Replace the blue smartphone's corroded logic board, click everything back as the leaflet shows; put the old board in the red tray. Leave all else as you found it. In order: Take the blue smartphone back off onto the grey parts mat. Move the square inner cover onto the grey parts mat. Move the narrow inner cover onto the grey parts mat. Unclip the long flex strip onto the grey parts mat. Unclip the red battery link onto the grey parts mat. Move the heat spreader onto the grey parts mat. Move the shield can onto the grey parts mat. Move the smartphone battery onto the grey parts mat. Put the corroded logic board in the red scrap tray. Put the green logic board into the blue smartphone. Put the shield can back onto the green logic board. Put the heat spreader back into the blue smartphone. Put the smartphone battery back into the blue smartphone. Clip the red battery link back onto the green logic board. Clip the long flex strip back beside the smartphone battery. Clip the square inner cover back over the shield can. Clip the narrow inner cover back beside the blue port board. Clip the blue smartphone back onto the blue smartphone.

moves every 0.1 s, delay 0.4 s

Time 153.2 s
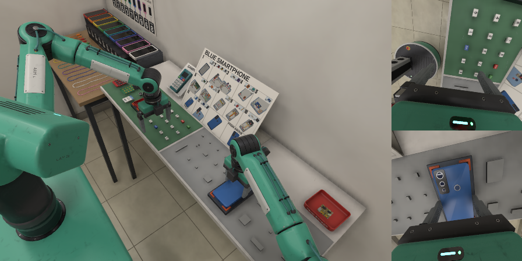C546 R537704377499600500562500421075e566660289 L461690444500600500578500562110e374601444

hold
hold
R500495499
R499491498500500500527
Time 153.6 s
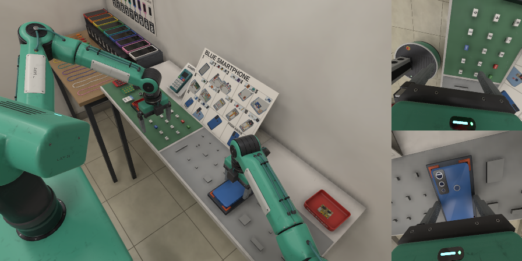C546 R537704377499600500562500421083e566661289 L461690444500600500578500562110e374601444

R499489495
R498487490
R498478481
R497469474e511477484
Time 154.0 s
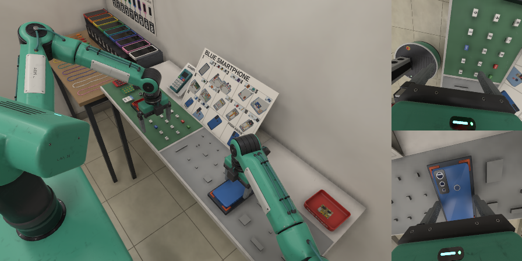C546 R537703377499600500562500421084e566660289 L461690444500600500578500562110e374601444

R496465471e513467481
R496466472e511465482
R497474478e508473484
R498483486e505481489
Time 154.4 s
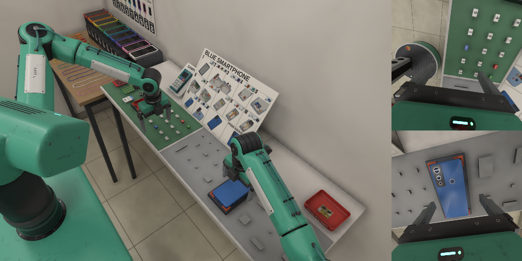C546 R537696372499600500562500421110e567658286 L461690444500600500578500562110e374601444

R499492493e502489496
R499497497
hold
hold
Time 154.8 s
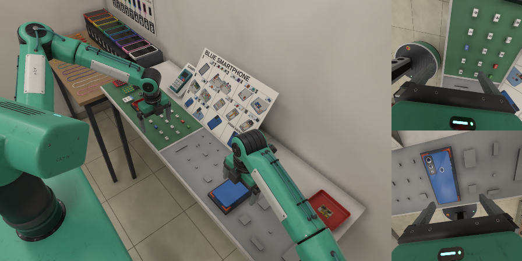C546 R536684362500600500562500421110e572645278 L461690444500600500578500562110e374601444

hold
hold
hold
hold
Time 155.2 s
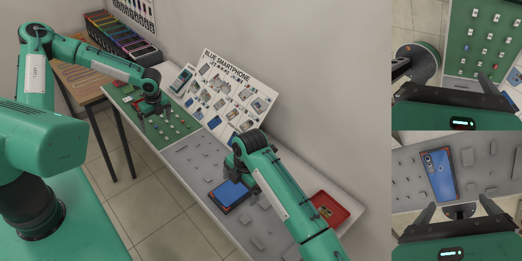C546 R535683361499600500562500421110e573642277 L461690444500600500578500562110e374601444

hold
hold
hold
hold
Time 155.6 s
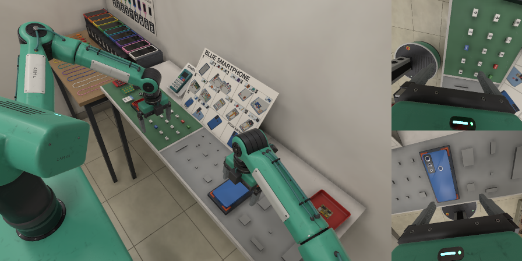C546 R535683361499600500562500421110e573642277 L461690444500600500578500562110e374601444

hold
hold
hold
hold
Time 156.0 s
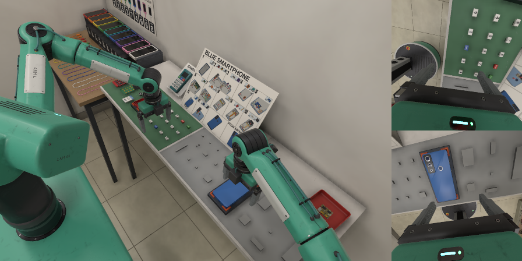C546 R535683361499600500562500421110e573642277 L461690444500600500578500562110e374601444

done
